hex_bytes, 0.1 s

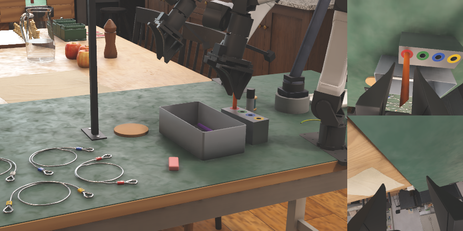R -24 397 1819, -58 78 -25, 32 -6 -95, 75. L 165 404 1441, -25 96 -13, 44 0 -90, 36. Camera 505, 1 31 95, 100 -2 0

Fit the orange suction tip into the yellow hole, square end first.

8008008008008008000008008008008008008009BB
